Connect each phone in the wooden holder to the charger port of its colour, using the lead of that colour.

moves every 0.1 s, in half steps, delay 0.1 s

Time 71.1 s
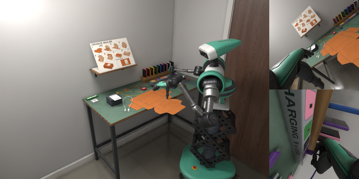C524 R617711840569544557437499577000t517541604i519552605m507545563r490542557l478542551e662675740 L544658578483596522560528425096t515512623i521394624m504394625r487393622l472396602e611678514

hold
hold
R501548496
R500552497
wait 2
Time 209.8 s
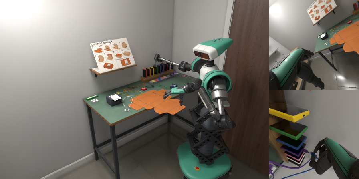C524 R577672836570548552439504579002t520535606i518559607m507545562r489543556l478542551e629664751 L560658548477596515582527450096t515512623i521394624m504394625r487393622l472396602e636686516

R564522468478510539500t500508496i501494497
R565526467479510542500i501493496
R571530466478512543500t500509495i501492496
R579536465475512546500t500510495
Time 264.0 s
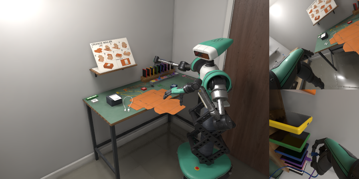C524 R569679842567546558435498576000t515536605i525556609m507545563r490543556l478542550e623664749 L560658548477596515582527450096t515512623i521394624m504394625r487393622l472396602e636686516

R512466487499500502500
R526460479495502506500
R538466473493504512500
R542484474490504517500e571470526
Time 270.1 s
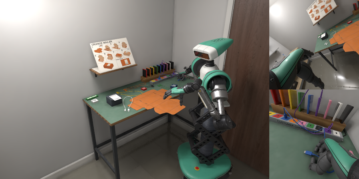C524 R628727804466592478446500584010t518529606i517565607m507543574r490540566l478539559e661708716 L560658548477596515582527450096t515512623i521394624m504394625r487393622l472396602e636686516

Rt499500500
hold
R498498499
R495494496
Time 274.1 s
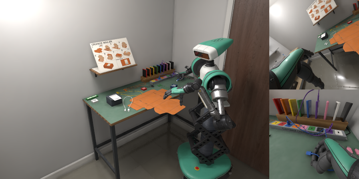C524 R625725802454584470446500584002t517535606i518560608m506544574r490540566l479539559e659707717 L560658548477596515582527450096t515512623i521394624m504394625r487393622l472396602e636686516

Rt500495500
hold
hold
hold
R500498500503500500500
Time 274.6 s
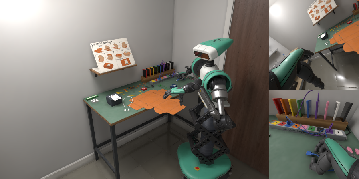C524 R625725802454584470446500584009t517530606i518564608m506544574r490540566l479539559e659707717 L560658548477596515582527450096t515512623i521394624m504394625r487393622l472396602e636686516

R500500500510500503500
R500502500519500504500
R498502499524500505500
R498502499525500506500
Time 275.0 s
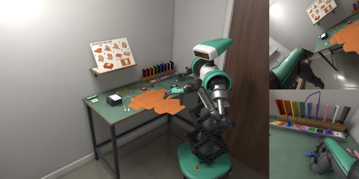C524 R625726803452585480446489584009t517530606i518564608m506544574r490540566l479539559e658709713 L560658548477596515582527450096t515512623i521394624m504394625r487393622l472396602e636686516

R498504499525498506500
R498504499522498507500
R500502500515500504500
hold
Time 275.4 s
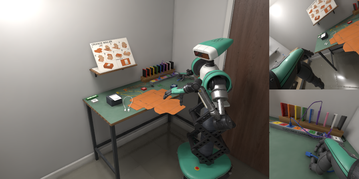C524 R625726803449586493446474580009t518530606i518564608m506544574r490540566l479539559e657711708 L560658548477596515582527450096t515512623i521394624m504394625r487393622l472396602e636686516

hold
hold
hold
hold
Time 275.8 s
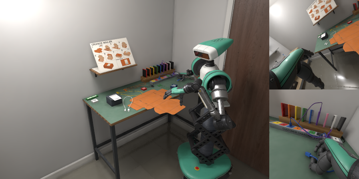C524 R625726803449586494446474580009t518530606i518564608m506544574r490540566l479539559e657711708 L560658548477596515582527450096t515512623i521394624m504394625r487393622l472396602e636686516

R498506499497500498500t499497500i500503500
R500506497494500495500t498491501i499508500
R501506496490500493500t496485502i498512500
R502506494492502491500t495483502
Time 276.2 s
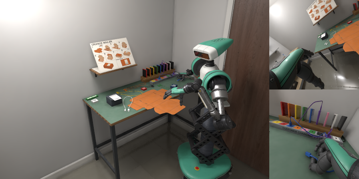C524 R625726803452587490446479581017t517525607i517571608m506544574r490540566l479539559e657711709 L560658548477596515582527450096t515512623i521394624m504394625r487393622l472396602e636686516

R506506492490502490500t495485500e500498503
R508508489488500489500t496489499
R508510489487500488500t498491498
R508508489485502486500t499493497
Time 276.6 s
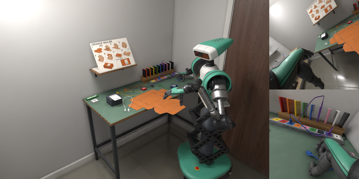C524 R626726801459590484445489583029t514516608i516576608m506544574r490540566l479539559e658710710 L560658548477596515582527450096t515512623i521394624m504394625r487393622l472396602e636686516

R506496492487502488500
R504482498488500489500t500496497
R506470505t502501498
R514464511t502504499
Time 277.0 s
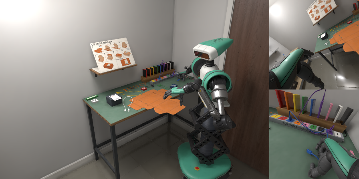C524 R628723800465591478445500583032t514513608i516576608m506544574r490540566l479539559e660709714 L560658548477596515582527450096t515512623i521394624m504394625r487393622l472396602e636686516

R519464514t502504499
R518466516
R511480508
R503492502
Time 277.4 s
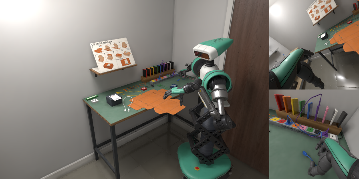C524 R631717803465591477445500583028t516517607i516576608m506544574r490540566l479539559e662706718 L560658548477596515582527450096t515512623i521394624m504394625r487393622l472396602e636686516

R500498500
hold
R498500499501502498500t500503500i500497500
R494502495509508494500t501508500i501491500
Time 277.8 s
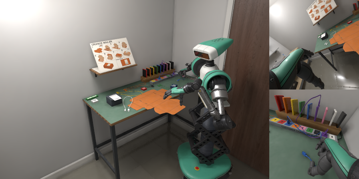C524 R631717803466591478445500584027t516517607i516576608m506544574r490540566l479539559e662706718 L560658548477596515582527450096t515512623i521394624m504394625r487393622l472396602e636686516

R488504489517516490500t501512500i501489500
R485504486522520487500t500502499i500498499
R484504485524520488500t500497500i500498500
R485504486524520488500t501500500i500497500
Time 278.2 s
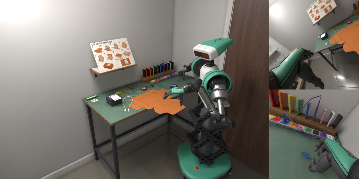C524 R628718801471596496456491589018t516524606i517569608m506544574r490540566l479539559e660711708 L560658548477596515582527450096t515512623i521394624m504394625r487393622l472396602e636686516

R485504486522520487500i500498500
R485504486522520487500t500502499i501496498m500500499r500500499
R485504486524520488500t500501500i500498500m500500501r500500501
R485504486524520488500i500499500
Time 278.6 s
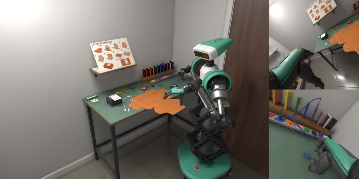C524 R626718799481597516468479592014t517525606i518565607m506544574r490540565l479539559e657714696 L560658548477596515582527450096t515512623i521394624m504394625r487393622l472396602e636686516

R487504488521518488500t500503499i500498499m500500499r500500499e487506448
R495514496513512492500t500502500i500499500m500501500r499500500e514502471
R505522506m500500499e538498493
R510526510t500503499i500497499m500500499r500500499l500500499e540496503
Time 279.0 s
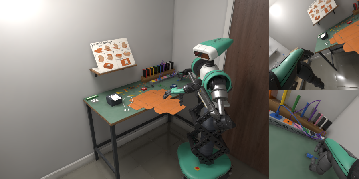C524 R625721798489596527475471592011t517528606i518564607m506544574r490540566l478539559e659715689 L560658548477596515582527450096t515512623i521394624m504394625r487393622l472396602e636686516

R508518509t500501500i500499500m500500501r501500500l501500500e529494504
Rt500501500i500501500m500500501e516496502
R502502501r500500501
Rl500500501
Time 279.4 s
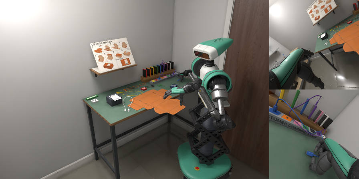C524 R626724800488596527475471592010t517529606i518564607m506544574r491540566l479539559e663714689 L560658548477596515582527450096t515512623i521394624m504394625r487393622l472396602e636686516

hold
Rt500502500i500498500
hold
Rt501504499i501496499m500500498r500500498l500500498
R500500500t501500500i500499500m500500501r500501500l500499500
Rt500502499i500498499m500500499r500500499l500500499
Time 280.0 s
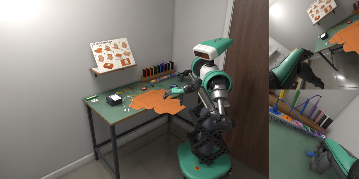C524 R626724800488596527475471592006t518532606i518562607m506543574r490540565l479539559e663714689 L560658548477596515582527450096t515512623i521394624m504394625r487393622l472396602e636686516

Rt500500501i500500501m500500501r500500501l500500501
Rt500501500i500499500
Rt500503499i500496499m500500498r500500498l500500499
Rt500504500i500496500m500500501r500500501l501500500
Ri501496501m500500501r500500501
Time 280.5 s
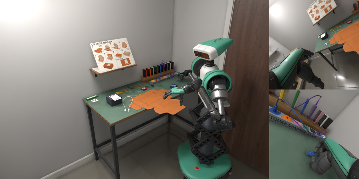C524 R626724800488596527475471592001t518534605i518559607m506543573r490540565l479539559e663714689 L560658548477596515582527450096t515512623i521394624m504394625r487393622l472396602e636686516

Rt500503501i501496501
Rt500499500i500499499
Rt500501498i500498497m500500497r500500497l500500498
Rt500500499i500500499
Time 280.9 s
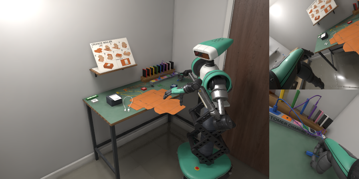C524 R626724800488596527475471592000t518536606i519557607m506543574r490540566l479539559e663714689 L560658548477596515582527450096t515512623i521394624m504394625r487393622l472396602e636686516

Rt500503499i500497500m500500497r500500497l500500497
Rt500502500i500498500m500500497r500500497l500500497
Rm500500497r500500497
Rt500502500m500500497r500500497l500501498
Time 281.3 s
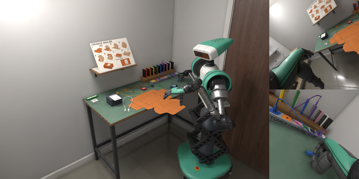C524 R626724800488596527475471592000t518538605i519555607m506544569r490540562l479539555e663714689 L560658548477596515582527450096t515512623i521394624m504394625r487393622l472396602e636686516

Ri500499500m500500497r500501498l500501498
R500500500499500502500m500501498
R502500501490502507500
R502502501480504513500
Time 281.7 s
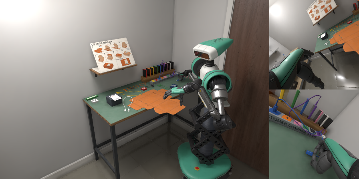C524 R626724799486596524476473593000t518538606i519555607m507544567r490541560l479540554e663714690 L560658548477596515582527450096t515512623i521394624m504394625r487393622l472396602e636686516

R503504502475506516500i500498500m500500501l500500501
R503504502475506516500
R503504502475504516500
R502504501475504516500
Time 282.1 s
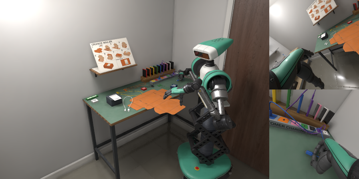C524 R626725799476597508482487598000t518538606i519554608m507544567r490541560l478540554e661714696 L560658548477596515582527450096t515512623i521394624m504394625r487393622l472396602e636686516

R503506502472506517500r499500501
R503508502472506517500
R502508501475504516500
R502508501476504515500
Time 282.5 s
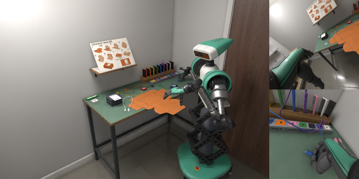C524 R626726799464593491486505599000t518538606i519554608m507544567r490541561l478540555e659713702 L560658548477596515582527450096t515512623i521394624m504394625r487393622l472396602e636686516

R502504501484504511500
hold
R500500500500500500500
hold
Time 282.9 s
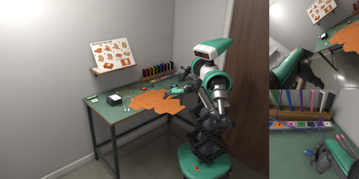C524 R626727799459590485488511599000t518538606i519554607m507544567r490541561l478540555e658712705 L560658548477596515582527450096t515512623i521394624m504394625r487393622l472396602e636686516

Ri500498499
R500504500
R499506502503500500500
R500506503504500501500
